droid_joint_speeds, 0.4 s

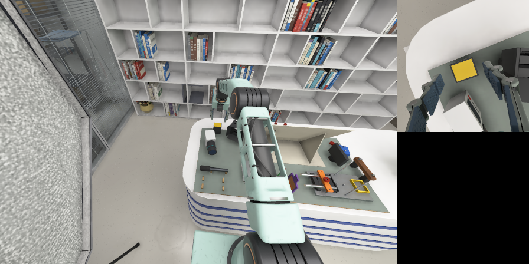R joints -6 67 4 49 -7 51 18, 765 91 144, 24 -1 -97, -12 -99 -2, 75. Torso joints 384. Base. Camera 1 144 786, 69 7 -72, 11 -99 0

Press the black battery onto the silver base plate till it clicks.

[0.01, 0.09, 0.03, -0.03, -0.05, -0.07, -0.20, 0.46, 0.000, 0.000, 0.000, 0.000]
